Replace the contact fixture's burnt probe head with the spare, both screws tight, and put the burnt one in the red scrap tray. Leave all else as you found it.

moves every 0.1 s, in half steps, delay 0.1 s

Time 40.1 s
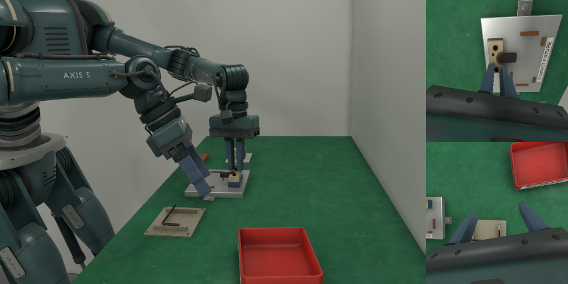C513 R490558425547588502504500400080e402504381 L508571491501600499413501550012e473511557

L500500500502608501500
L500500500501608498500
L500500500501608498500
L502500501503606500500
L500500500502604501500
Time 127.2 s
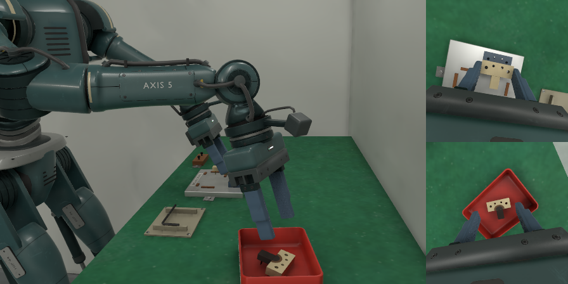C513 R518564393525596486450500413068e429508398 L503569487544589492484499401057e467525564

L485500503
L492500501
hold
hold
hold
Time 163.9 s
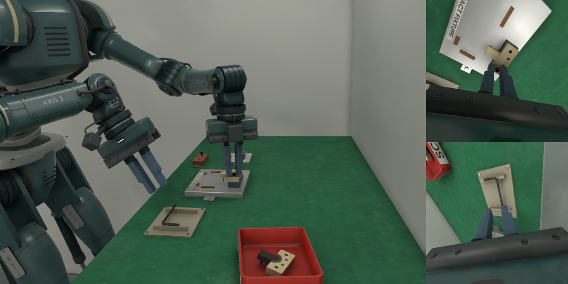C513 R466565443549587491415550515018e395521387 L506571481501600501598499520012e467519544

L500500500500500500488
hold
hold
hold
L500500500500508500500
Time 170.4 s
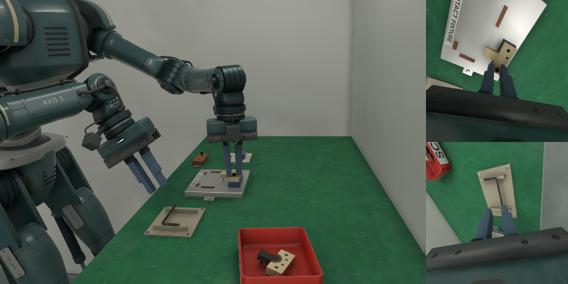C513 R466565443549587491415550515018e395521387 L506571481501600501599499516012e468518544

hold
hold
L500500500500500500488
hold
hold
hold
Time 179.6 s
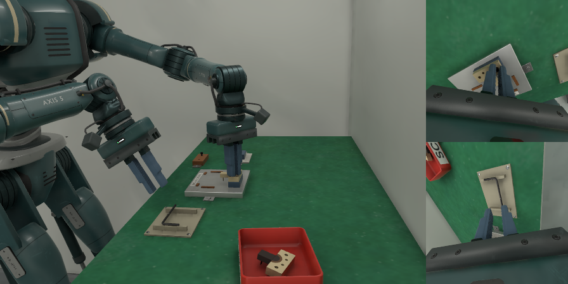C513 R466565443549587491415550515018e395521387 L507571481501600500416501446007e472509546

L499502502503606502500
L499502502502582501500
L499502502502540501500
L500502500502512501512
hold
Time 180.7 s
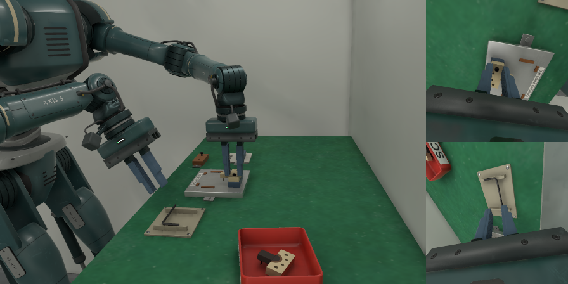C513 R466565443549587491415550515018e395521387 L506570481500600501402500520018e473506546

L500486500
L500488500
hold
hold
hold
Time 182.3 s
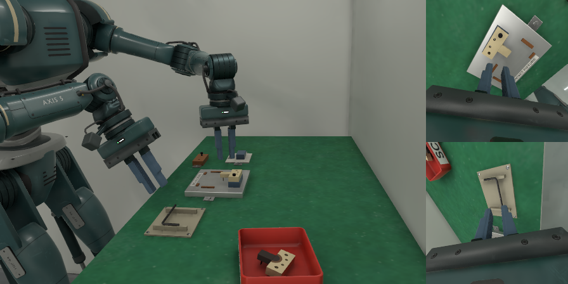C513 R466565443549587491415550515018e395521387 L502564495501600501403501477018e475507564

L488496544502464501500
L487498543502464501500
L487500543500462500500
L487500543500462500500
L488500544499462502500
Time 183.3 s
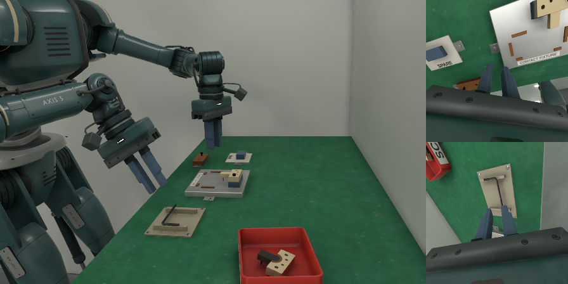C513 R466565443549587491415550515018e395521387 L494563520500600501444501417018e469511591

L487502543500464500500
L487504543499462502500
L487506543499462502500
L486508545502464501500
L488508544502464501500
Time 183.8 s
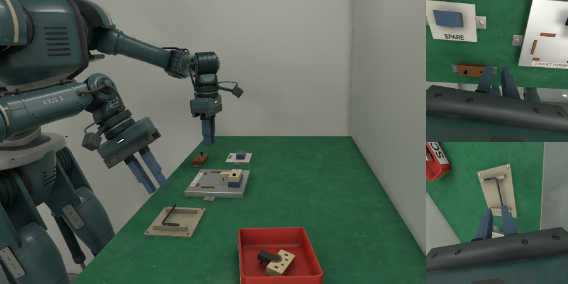C513 R466565443549587491415550515018e395521387 L491564531500600500472500404018e465512600

L487510543500462500500
L487512543500462500500
L487514543500462500500
L488512544500464500500
L487512543500464500500
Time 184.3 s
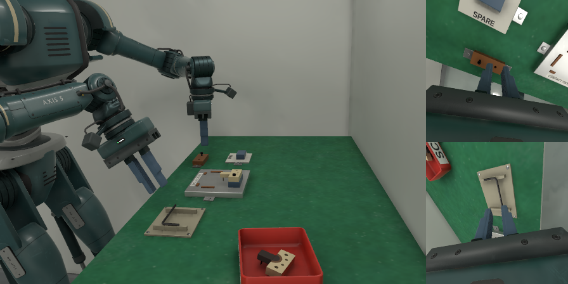C513 R466565443549587491415550515018e395521387 L487567544500600501511501401018e457512612

L489514537500468500500
L492514527499476502500
L495514516499486502500
L497516508
L499512502
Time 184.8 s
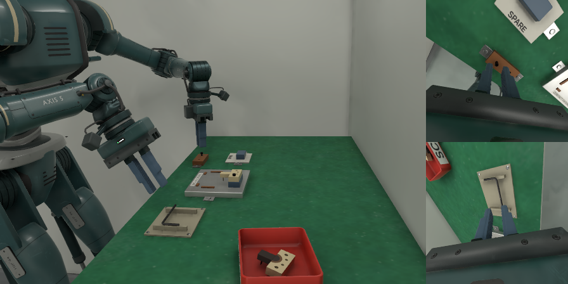C513 R466565443549587491415550515018e395521387 L484570551499600500533501405018e452512617

L500506500
hold
L500502500
hold
hold
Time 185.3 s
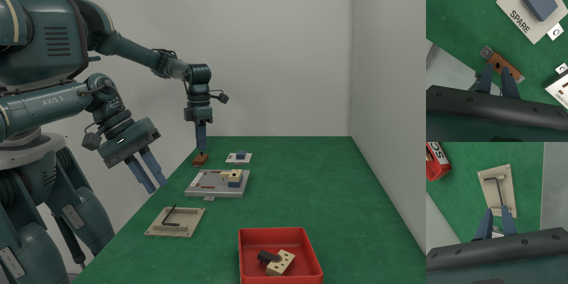C513 R466565443549587491415550515018e395521387 L484572551499600500532501405018e452512617

hold
L501506498500500500494
L501512498
L500516497
L498516499
L500512500
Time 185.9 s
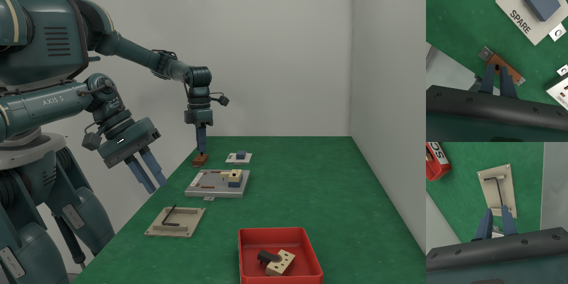C513 R466565443549587491415550515018e395521387 L484575551499600500532501405012e451514617

L500508500
hold
hold
L500500500501500498488
hold
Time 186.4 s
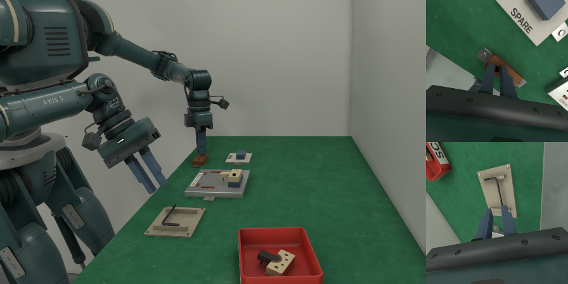C513 R466565443549587491415550515018e395521387 L484576551499600501532501405012e451514616

L500500500
hold
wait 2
L500496500
L500492500
L500486500
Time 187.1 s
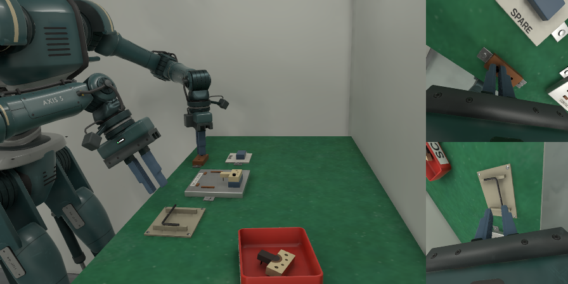C513 R466565443549587491415550515018e395521387 L484576551500600501532501405007e451514616

L501480498
L505472491500502500500
L511468476500508500500
L519464449500516500500
L529460424500522500500
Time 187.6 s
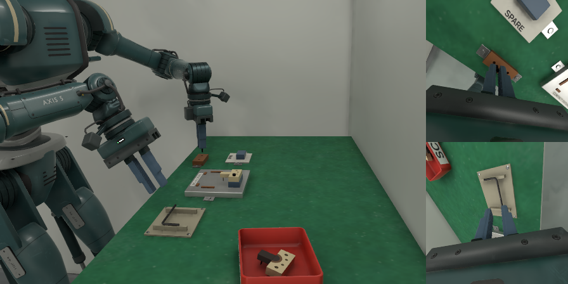C513 R466565443549587491415550515018e395521387 L486569547500600501528501404007e456513612

L533464409500526500500
L537470404501528498500
L538476403501530498500
L538482403498530499500
L535488403498530499500
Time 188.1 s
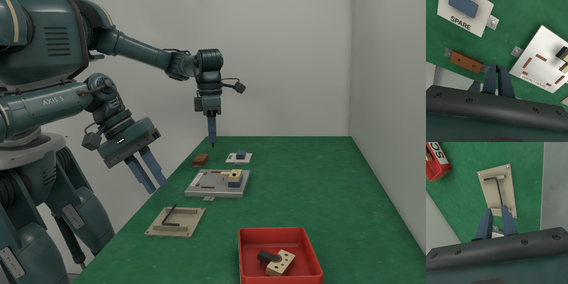C513 R466565443549587491415550515018e395521387 L495561525500600502506502400007e468513593

L535492403500530497500
L537500404500528497500
L535508406500528497500
L530514419498524499500
L524516440498518499500
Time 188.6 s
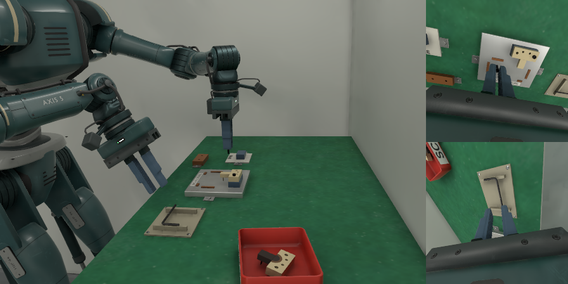C513 R466565443549587491415550515018e395521387 L505560497501600501476501403007e474509562

L514518465498510499500
L505516487
L501512498
L502508501500500500500
hold
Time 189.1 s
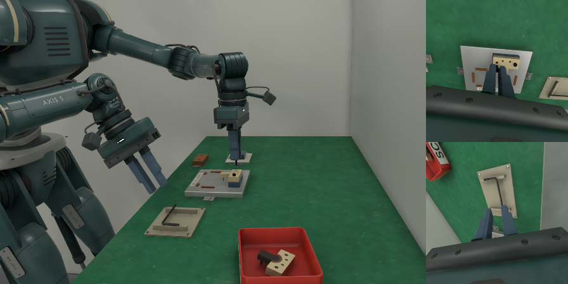C513 R466565443549587491415550515018e395521387 L508564490501600500470500405007e474510556

hold
hold
L500502500
L500506500
L500510500
L500512500
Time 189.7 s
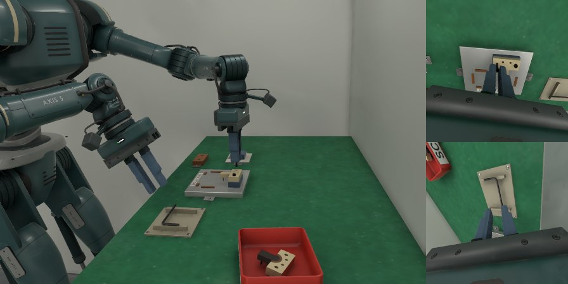C513 R466565443549587491415550515018e395521387 L508565490501600500470501405007e474510556

L500512500
L500510500
L500510500
L500510500
L500512500
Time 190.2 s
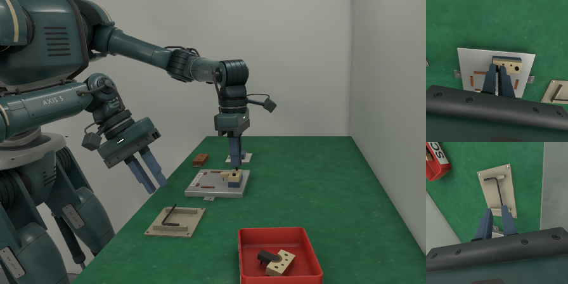C513 R466565443549587491415550515018e395521387 L508568490501600500470501405007e473511556

L500510500
L498508499
L500504500
L500502500
hold
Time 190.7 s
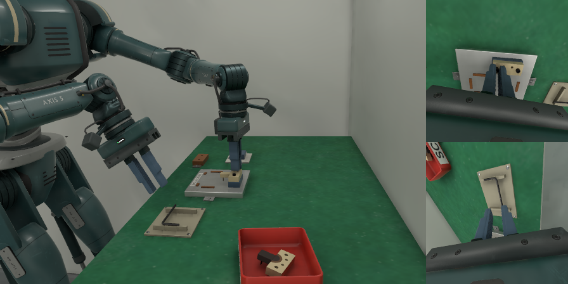C513 R466565443549587491415550515018e395521387 L508570490501600500470501405007e473512556

hold
L500500500501546498500
L500500500503592500500
L501500498503610500500
L501500498502610501500
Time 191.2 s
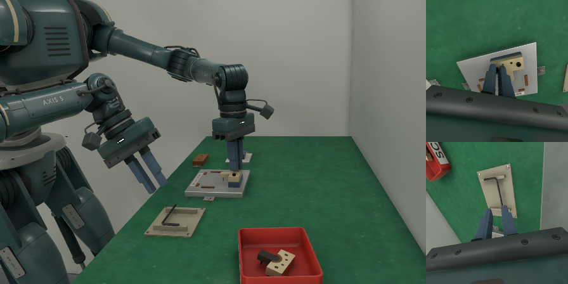C513 R466565443549587491415550515018e395521387 L508570491501600501433501426007e473511556

L501500498502610501500
L500500500503610500500
L500500500503610500500
L501500498503610500500
L501500498502610501500
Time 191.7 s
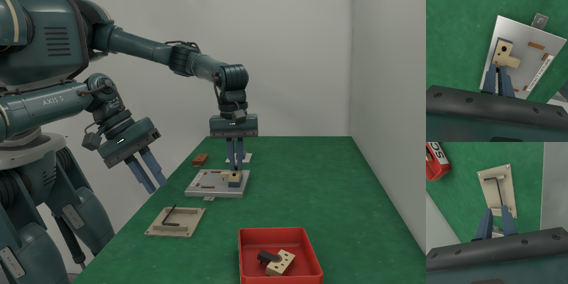C513 R466565443549587491415550515018e395521387 L508570491501600501402501520007e475507556

L501500498502610501500
L500500500503610500500
L500500500503612500500
L500500500503612502500e500500497
L500500500503612502500
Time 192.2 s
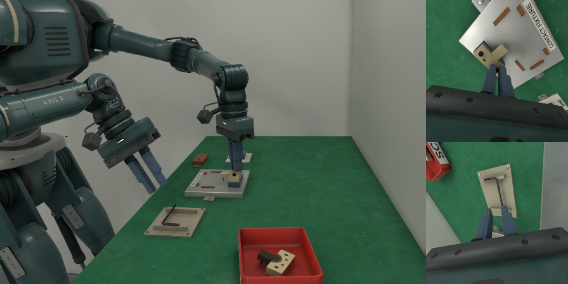C513 R466565443549587491415550515018e395521387 L508570490501600500466500594007e476504556

L500500500503610500500
L500500500503610500500
L502500501504612501500
L502500501504604501500
L502500501503566500500
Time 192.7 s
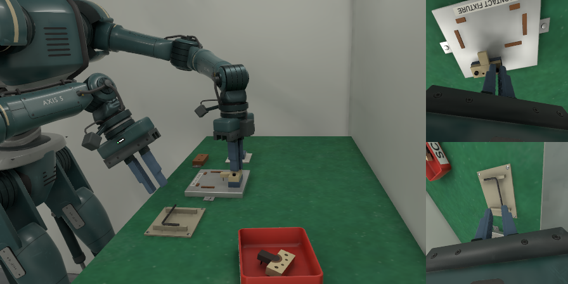C513 R466565443549587491415550515018e395521387 L508570490501600500563499577007e476503556

hold
hold
L502500501500500500500
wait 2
L502500501500500500510
L502500501500500500505
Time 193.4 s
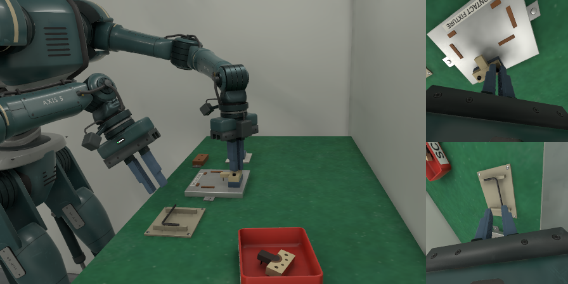C513 R466565443549587491415550515018e395521387 L508570490501600500577499564007e476502556

L500500500500492500500
L498500499498454499500
L498500499498414499500
L500500500497396500500
L500500500497392500500
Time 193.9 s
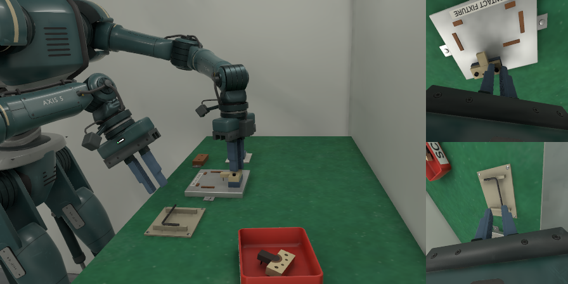C513 R466565443549587491415550515018e395521387 L508570490501600501553499585012e476503556

L500500500498392499500
L500500500498390499500
L500500500498390499500
L500500500497392500500
L498500499496392499500
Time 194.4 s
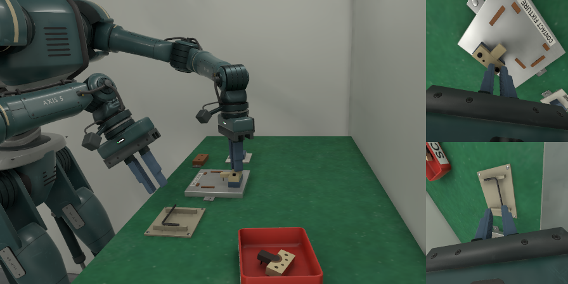C513 R466565443549587491415550515018e395521387 L509570490501600501455500589012e475504556

L500500500498390499500
L500500500498390499500
L500500500498392499500
L500498500497390500500
L500498500497390500500e494518501
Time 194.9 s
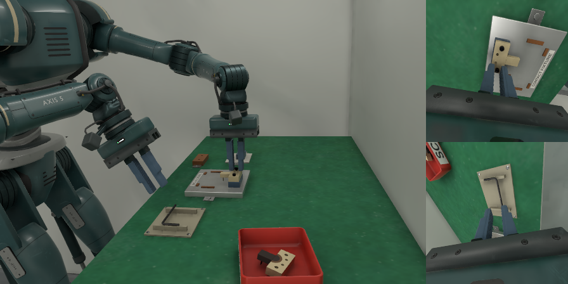C513 R466565443549587491415550515018e395521387 L508570490501600501400501510012e475507556

L500500500498392499500
L500502500498392499500
L500500500498392499500
L500500500498390499500
L501500498498392499500
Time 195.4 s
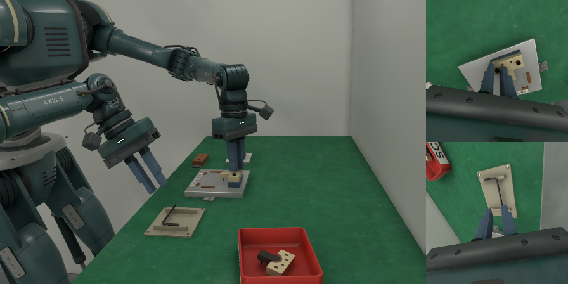C513 R466565443549587491415550515018e395521387 L508570491501600501448501415012e473511556

L498500499497392500500
L500500500498390499500
L500498500498390499500
L500500500498390499500
L500500500497392500500
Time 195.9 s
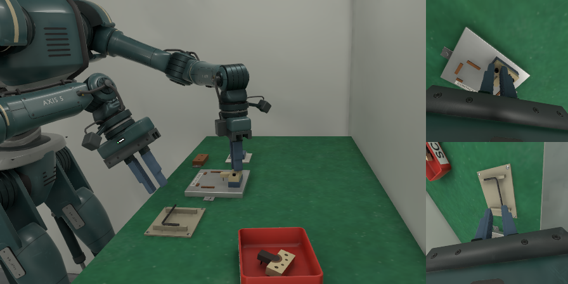C513 R466565443549587491415550515018e395521387 L509570491501600501536500407012e472514555

L500500500496392499500
L500500500498390499500
L500500500498390499500
L501498498497400500500
L500500500497438500500
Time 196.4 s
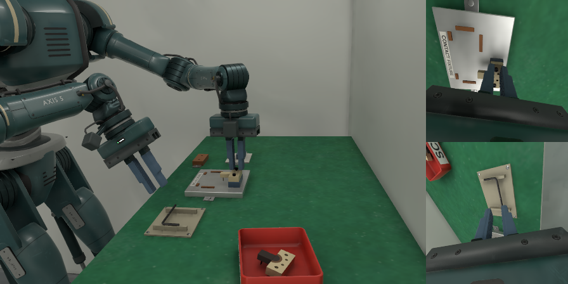C513 R466565443549587491415550515018e395521387 L508570490501600500598499482012e470517554

L500500500500478500500
hold
L500500500
L500500500500500500500
L499500502
L499502502
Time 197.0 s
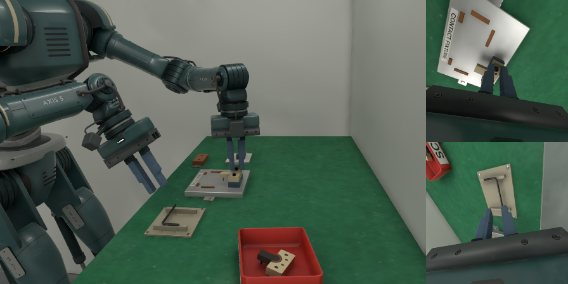C513 R466565443549587491415550515018e395521387 L508570490501600500600499510012e470519554

L499502502
L499500502500500500488
hold
L500500500
hold
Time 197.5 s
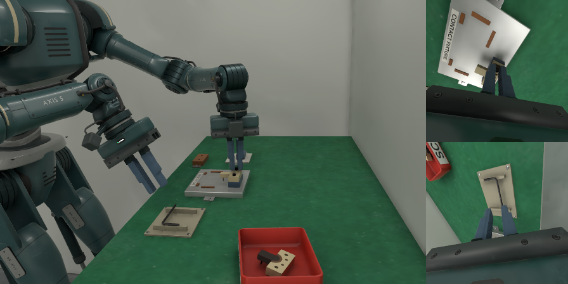C513 R466565443549587491415550515018e395521387 L508570491501600500600499510007e470519555

L500500500500508500500
L500500500500546500500
L500500500503586500500
L500500500503604500500
L500500500503608500500
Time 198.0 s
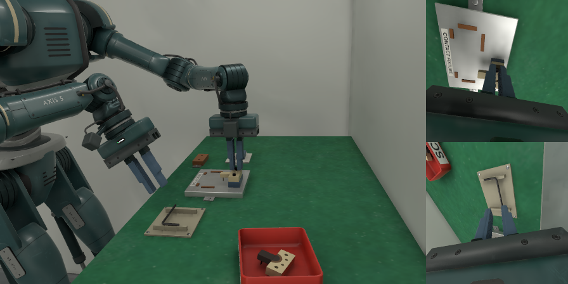C513 R466565443549587491415550515018e395521387 L508570491501600500591499459007e471516555

L500502500503608500500
L500502500503608500500e504490501
L500502500504608501500
L500502500504610501500
L500502500502610501500
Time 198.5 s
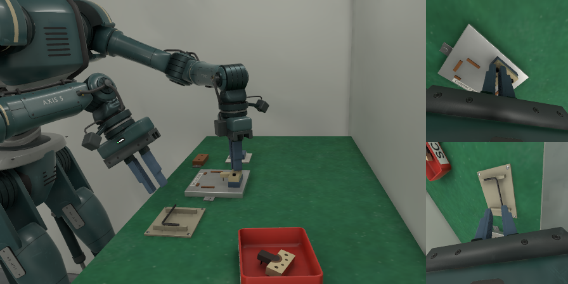C513 R466565443549587491415550515018e395521387 L508570491501600501523500403007e472513556

L500502500502608501500
L499502502503608500500
L499502502503610500500
L499502502504610501500
L499502502504608501500
